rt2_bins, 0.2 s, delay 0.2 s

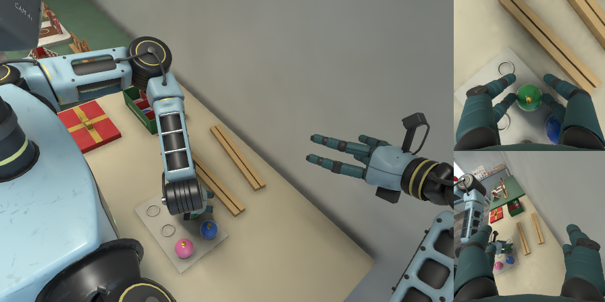R 520 -198 355, 14 88 -45, 91 -29 -30, 112, tips 19 -66 131, 19 66 131, -19 66 131, -19 -66 131. L 332 27 52, 32 36 -88, 75 -67 0, 42, tips 19 29 131, 19 -29 131, -19 -30 132, -19 30 131. Base. Camera 103 -323 743, 46 48 -75, 77 -63 7

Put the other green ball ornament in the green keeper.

0 128 128 128 128 128 128 0 128 128 128 128 128 128 128 128 128 128 128 128 129 135 152 128 128 133 161 128 128 128 128 128 128 128 128 128 128 127 127 128 128 128
